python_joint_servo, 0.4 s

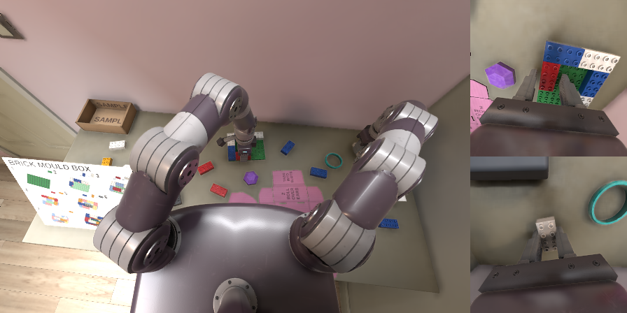R joints 41 71 18 47 0 44 -48, 455 -534 33, 0 1 -100, -11 99 1, 30. L joints -31 56 23 78 0 22 -55, 432 -36 36, 0 0 -100, 100 6 0, 46. Torso joints 791. Base. Head 0 63. Camera 7 -4 847, 45 0 -89, 0 -100 0
right.servo_j([0.720, 1.247, 0.321, 0.812, 0.007, 0.761, -0.833])
right.gripper.move(0.030)
left.servo_j([-0.544, 0.986, 0.395, 1.368, -0.002, 0.385, -0.966])
left.gripper.move(0.046)
torso.move(0.791)
base.move(0.000, 0.000, 0.000)
head.move(-0.001, 1.099)

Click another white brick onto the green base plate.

right.servo_j([0.654, 1.015, 0.430, 1.018, -0.002, 0.683, -0.908])
right.gripper.move(0.000)
left.servo_j([-0.471, 0.895, 0.389, 1.425, 0.002, 0.425, -0.859])
